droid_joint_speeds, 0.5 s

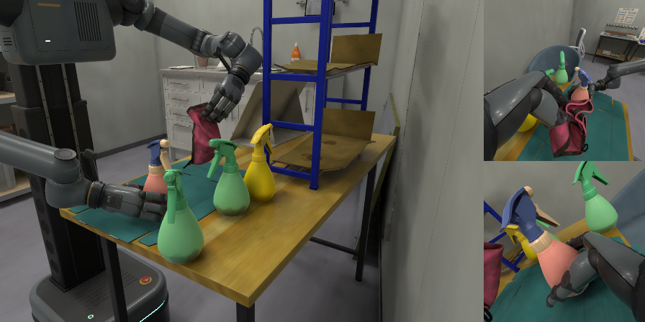R joints 9 37 -41 87 136 -11 -25, 515 -46 45, 10 94 -34, 99 -11 -2, 96, tips 17 -13 122, 29 106 124, 6 107 125, -18 107 122. L joints 26 61 -33 105 107 -58 -4, 506 142 220, -43 -48 -77, -74 67 0, 2, tips 13 -28 123, 23 -45 123, 6 -48 125, -12 -45 120. Torso joints 728. Base. Camera 1148 -534 413, -58 75 -34, 79 61 -1

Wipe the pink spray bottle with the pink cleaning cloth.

[0.02, -0.03, -0.02, -0.01, -0.02, 0.03, 0.01, 0.00, 0.000, 0.000, 0.000, 0.000, -0.003, 0.001, 0.000, -0.003, 0.000, 0.000, -0.003, -0.002, 0.00, 0.00, 0.00, 0.00, 0.00, 0.00, 0.00, 1.00, 0.000, 0.000, 0.000, 0.000, 0.000, 0.000, 0.000, 0.000, 0.000, 0.000, 0.000, 0.000, 0.000, 0.000, 0.000, 0.000]
